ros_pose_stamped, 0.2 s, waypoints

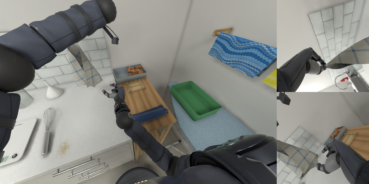R 551 -5 1071, 79 61 -7, 61 -79 0, 26, tips 15 18 124, 15 75 126, 6 44 74, -10 40 66, -22 39 60. L 680 93 1310, 9 91 -40, -100 9 0, 0, tips 13 -41 125, 17 -51 125, 6 -45 63, -10 -43 56, -22 -42 51. Base. Head -20 46. Camera 126 -28 1442, 66 -24 -72, -34 -94 0
right_pose: {position: {x: 0.5510, y: -0.0054, z: 1.0705}, orientation: {x: -0.690, y: -0.237, z: -0.647, w: 0.222}}
right_gripper: {position: 0.0259}
right_thumb: {thumb_x: 0.0151, thumb_y: 0.0184, thumb_z: 0.1242}
right_index: {index_x: 0.0152, index_y: 0.0751, index_z: 0.1257}
right_middle: {middle_x: 0.0064, middle_y: 0.0435, middle_z: 0.0743}
right_ring: {ring_x: -0.0098, ring_y: 0.0401, ring_z: 0.0659}
right_little: {little_x: -0.0217, little_y: 0.0391, little_z: 0.0595}
left_pose: {position: {x: 0.6796, y: 0.0925, z: 1.3096}, orientation: {x: -0.565, y: 0.618, z: 0.367, w: 0.405}}
left_gripper: {position: 0.0000}
left_thumb: {thumb_x: 0.0129, thumb_y: -0.0414, thumb_z: 0.1245}
left_index: {index_x: 0.0173, index_y: -0.0505, index_z: 0.1254}
left_middle: {middle_x: 0.0064, middle_y: -0.0448, middle_z: 0.0628}
left_ring: {ring_x: -0.0101, ring_y: -0.0433, ring_z: 0.0557}
left_little: {little_x: -0.0219, little_y: -0.0418, little_z: 0.0507}
base: {forward: 0.0000, left: 0.0000, turn_left: 0.000}
head: {pan: -0.350, tilt: 0.797}

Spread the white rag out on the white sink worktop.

right_pose: {position: {x: 0.5510, y: -0.0053, z: 1.0706}, orientation: {x: -0.690, y: -0.237, z: -0.647, w: 0.222}}
right_gripper: {position: 0.0262}
right_thumb: {thumb_x: 0.0145, thumb_y: 0.0182, thumb_z: 0.1247}
right_index: {index_x: 0.0152, index_y: 0.0750, index_z: 0.1257}
right_middle: {middle_x: 0.0064, middle_y: 0.0436, middle_z: 0.0744}
right_ring: {ring_x: -0.0099, ring_y: 0.0400, ring_z: 0.0655}
right_little: {little_x: -0.0215, little_y: 0.0391, little_z: 0.0596}
left_pose: {position: {x: 0.6796, y: 0.0925, z: 1.3100}, orientation: {x: -0.574, y: 0.623, z: 0.362, w: 0.390}}
left_thumb: {thumb_x: 0.0179, thumb_y: -0.0661, thumb_z: 0.1137}
left_index: {index_x: 0.0212, index_y: -0.0263, index_z: 0.1136}
left_middle: {middle_x: 0.0064, middle_y: -0.0446, middle_z: 0.0631}
left_ring: {ring_x: -0.0102, ring_y: -0.0430, ring_z: 0.0557}
left_little: {little_x: -0.0212, little_y: -0.0409, little_z: 0.0514}
